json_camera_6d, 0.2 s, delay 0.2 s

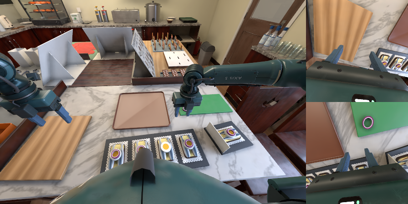R 140 56 517, 0 71 70, 100 -6 6, 46. L -351 67 385, 1 70 72, 99 -10 9, 80. Base. Camera 469, 0 -71 -71
{"right": {"position": [0.140, 0.056, 0.517], "rotation": [-0.082, -0.700, 0.709, 0.997, -0.056, 0.060], "gripper": 0.046}, "left": {"position": [-0.351, 0.067, 0.385], "rotation": [-0.136, -0.709, 0.692, 0.991, -0.104, 0.089], "gripper": 0.080}, "base": [0.000, 0.000, 0.000]}

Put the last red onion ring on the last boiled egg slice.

{"right": {"position": [0.179, 0.017, 0.569], "rotation": [-0.083, -0.705, 0.704, 0.997, -0.060, 0.057], "gripper": 0.046}, "left": {"position": [-0.352, 0.067, 0.385], "rotation": [-0.136, -0.709, 0.692, 0.991, -0.104, 0.089], "gripper": 0.080}, "base": [0.000, 0.000, 0.000]}
